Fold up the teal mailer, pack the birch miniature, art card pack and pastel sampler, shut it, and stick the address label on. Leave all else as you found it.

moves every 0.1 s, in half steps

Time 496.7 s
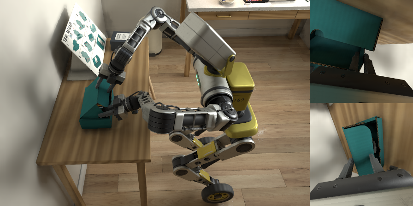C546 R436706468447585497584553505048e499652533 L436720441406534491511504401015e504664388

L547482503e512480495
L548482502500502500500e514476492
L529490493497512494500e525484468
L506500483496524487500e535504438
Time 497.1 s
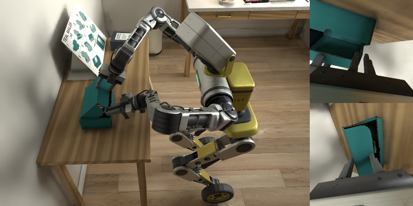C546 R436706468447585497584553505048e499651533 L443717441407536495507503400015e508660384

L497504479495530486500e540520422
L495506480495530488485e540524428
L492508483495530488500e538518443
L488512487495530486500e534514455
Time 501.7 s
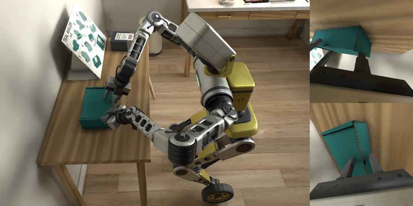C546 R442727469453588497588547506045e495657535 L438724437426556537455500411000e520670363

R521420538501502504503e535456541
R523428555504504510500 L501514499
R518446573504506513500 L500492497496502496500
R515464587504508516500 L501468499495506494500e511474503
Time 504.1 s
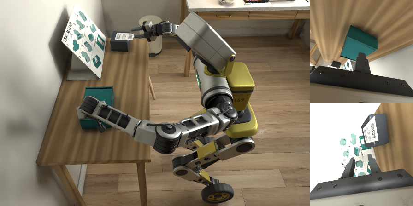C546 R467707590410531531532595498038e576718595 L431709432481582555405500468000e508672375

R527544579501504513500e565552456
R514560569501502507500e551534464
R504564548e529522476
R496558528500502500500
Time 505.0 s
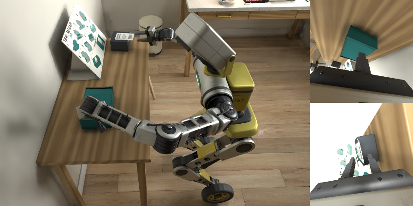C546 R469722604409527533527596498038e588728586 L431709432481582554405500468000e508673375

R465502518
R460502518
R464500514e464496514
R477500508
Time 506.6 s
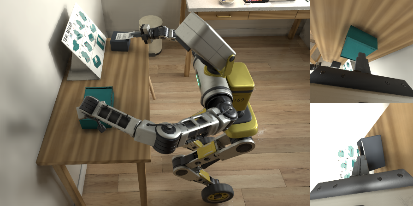C546 R461721608410526533527596498000e581726591 L431709432481582554405500468000e508673375

R528452498e518490499
R524438491500498500500e507486505
R516426479e494482511
R504424461501498499500e477474519
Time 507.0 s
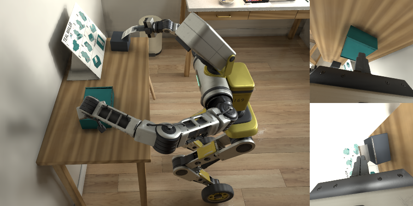C546 R466709606409527533528596498000e582722592 L432709432481582554405500468000e508673375

R494430443500498497500e464466525
R480452428500496497500e454464526
R471472418e448458526
R465484412500498500500e441450525
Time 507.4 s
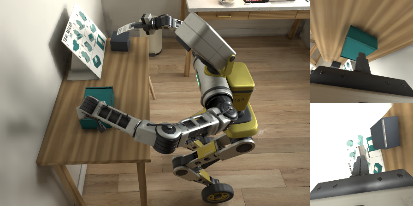C546 R463696590409528531529596499000e573714597 L431709432481582554405500468000e508673375

R464490411499496499500e435440521
R464496411e429432517
R464500411500496497500
R467498411
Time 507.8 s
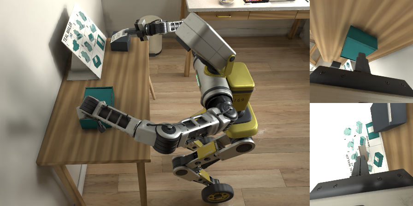C546 R456694573409528529529596499000e557699601 L431709432481582554405500468000e508673375

R468500410500496497500 L500498500
R470502408
R471502410499498499500
R473500408499496499500e413418453
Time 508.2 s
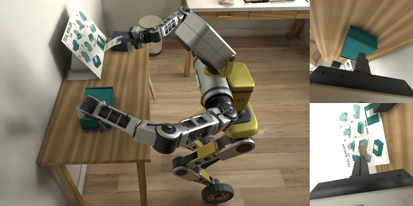C546 R448694551408529527530595500000e538681597 L431709432481582554405500468000e508673375

R473502408500496497500e414428446
R474502410e415440437
R475504408500498497500e419450430
R474502407e425458425
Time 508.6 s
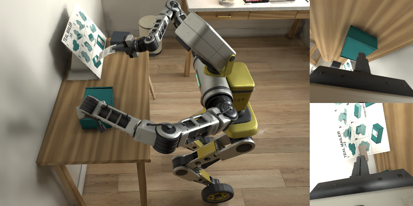C546 R443694533408530526531595500000e519667583 L431709432481582554405500468000e508672375

R474504407500496500500e432468421
R477506407500496497500e440476420
R480506407500496497500e444482418
R483508407e450488416
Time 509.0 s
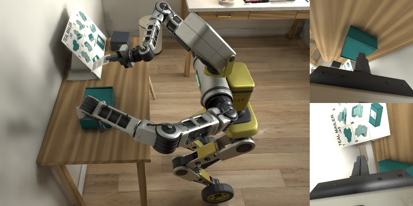C546 R437695512408532524533594501000e505661565 L431709432481582554405500468000e508672375

R485510407500496500500e455494413
R490514406e461500414
R494516405500496500500e465504412
R497520405e471508412
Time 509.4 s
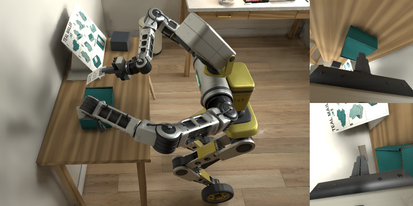C546 R434698489408532521533594502000e496661546 L431709432481582554405500468000e508673375

R498520409499496499500e477512416
R500520421
R501516439
R501508466500498500500
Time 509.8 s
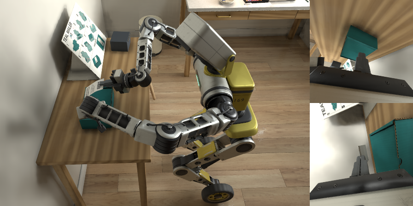C546 R434702473408533520534594502000e492663530 L431709432481582554405500468000e508672375

hold
R500500500
hold
R500504500
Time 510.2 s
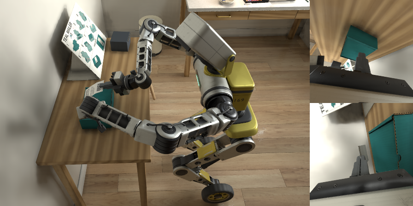C546 R434703470408533519534594502000e492664529 L431709432481582554405500468000e508673375

R497522503
R493540504
R494540503
R499532501
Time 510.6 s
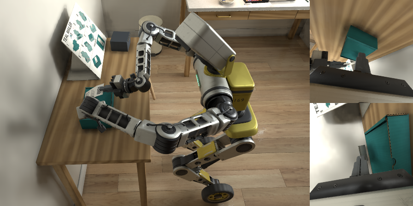C546 R433709470407533519534594502000e490667528 L431709432481582554405500468000e508673375

R507528502500500497500
R513528502502500496500e497506494 L498500504
R513526502500500494500e499502496 L489502532
R511524500502500493500 L478504564
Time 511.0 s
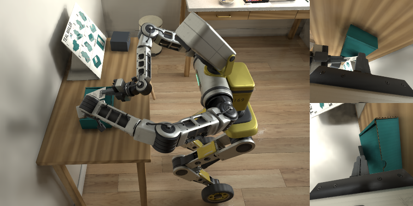C546 R435715471408535519536593503000e489669528 L430709434481582555405500468000e507672377

R508526500500500492500 L471506584
R508528500500500492500 L470506588
R506526500500500492500 L468506589e465500584
R504522499502500493500 L468508589e469502591
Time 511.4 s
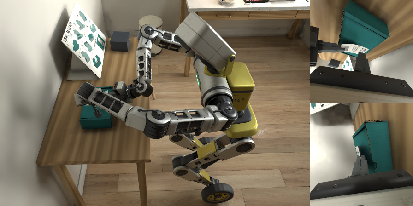C546 R437721471411541520542591503000e489672527 L424711453482582554405500468000e499673393

R503512500 L470520585
R501506499500500497500 L473538574
R500502500 L482550549
L492554524
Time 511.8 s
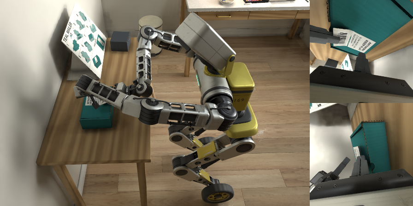C546 R437723471412542520544590503000e488672527 L418718469482582554405500468000e494678409

L495542507
L500526503500500500500
L500518500
L499516499
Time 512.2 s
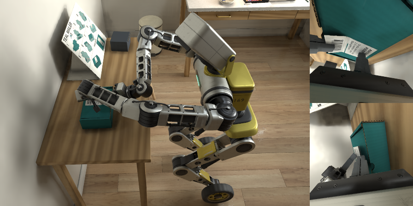C546 R437723471412542520544590503000e488672527 L418724470481582554405500468000e493682409

L499518499
hold
hold
R500496500500500500514
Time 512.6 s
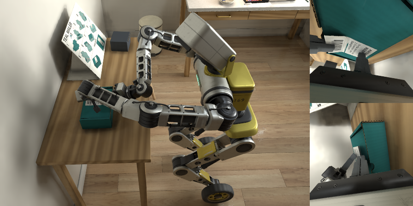C546 R437723471412542520544590503000e488673527 L418724470481581555405500468000e493682409

R500490500500500500513
R508490500
R524496502
R535496503
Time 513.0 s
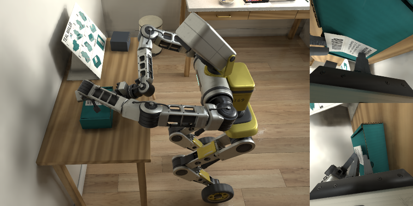C546 R441721471411542520544590503013e489672528 L418724470481581555405500468000e493682409

R537492507
R532474520
R524456538 L500514500
R513452556e519462562 L500498500
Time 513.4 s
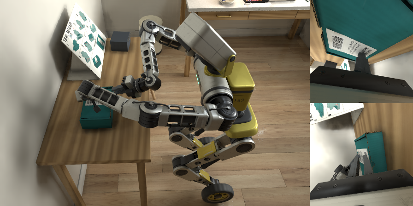C546 R447716475411542520543590503013e490668533 L418724470481581555405500468000e493682409

R503456571500500500540e525466577 L506482500
R498462578500500500540e529476585 L530482503e510470466
R497466579500500500540e533484586 L555494504
R495468580500500500515 L544512500
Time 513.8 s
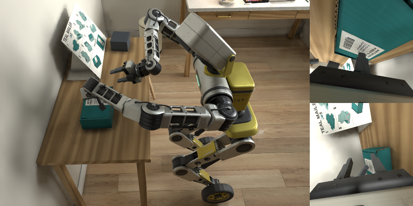C546 R447706494411542519543590503060e497662550 L426722471481582554405500468000e495677402

R494468582 L518520499
R493472572 L503522500
R496478555 L500520500
R497488532 L500520500
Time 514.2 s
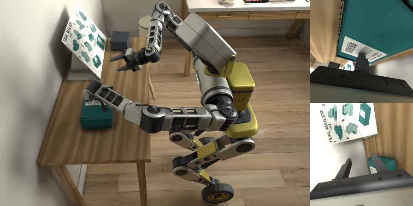C546 R447700508411542519544590503060e505662567 L426724471480581555405499467000e496677399

L500518500
L503502500
L506482500
L532480503
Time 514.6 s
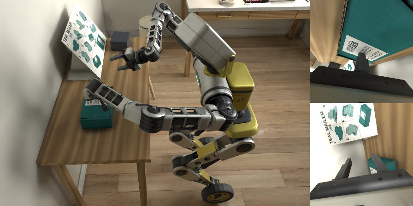C546 R446701509412542519544590503060e506663568 L428722471481582554405500468000e496677399

L561492504499500501500e522468456
L548512502e517480465
R500500500 L520520501e505498487
L504522502
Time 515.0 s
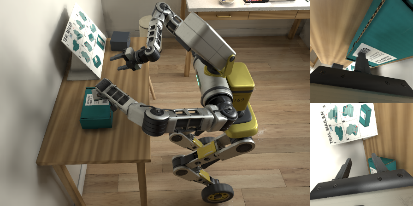C546 R446700509412542519544590503060e506663568 L436725471481582554405499467000e499673393

L501520501
L500518500
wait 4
R497502500
hold
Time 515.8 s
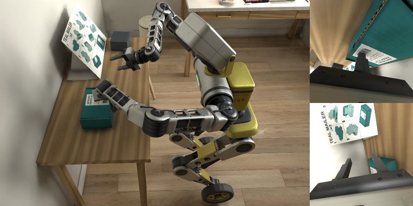C546 R446700509411542519544590503060e506663568 L436725471480581555406499467000e499674392

R499502501
R499502501
hold
L500514500
L501484499
L503450494499500499540
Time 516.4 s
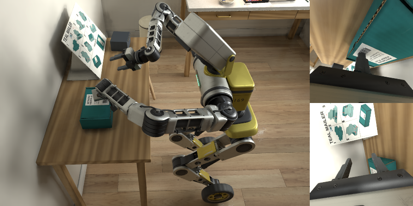C546 R446701509412542519544590503060e506663568 L436724471481582554405500468000e499673392

L508422476500500500540e516466485
L515426451500500500540e527462467
L523446430500500500519
L530466418
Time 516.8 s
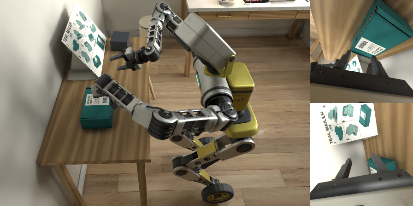C546 R446701509411542519544590503060e506663568 L440708459481582554406499467059e504667385

L533474412
L532476411e545498434
L532478411e548496440
L530478412e549500444
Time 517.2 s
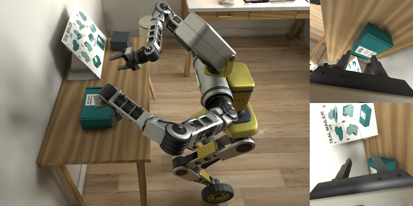C546 R446700509411542519544590503060e506663568 L448703440481582554406499467059e515666370

L529480422
L524484437
L514492465
L503498489
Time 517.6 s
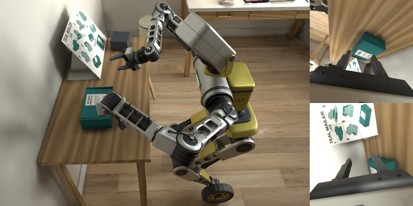C546 R446700509411542519544590503060e506663568 L452700429481582554405500467059e522668362

hold
hold
L500500500
hold
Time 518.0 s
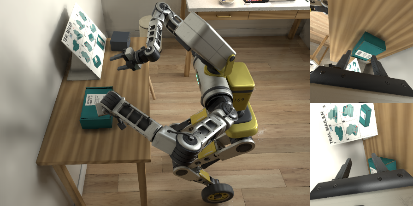C546 R446701509411542519544590503060e506663568 L452700429481582554405500467059e522668362

hold
hold
hold
hold
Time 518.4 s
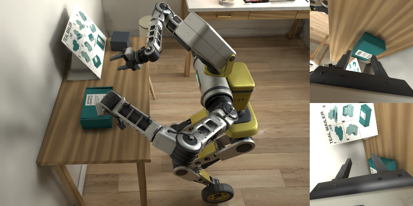C546 R446701509411542519544590503060e506663568 L452700429481582554405500467059e522668362

done
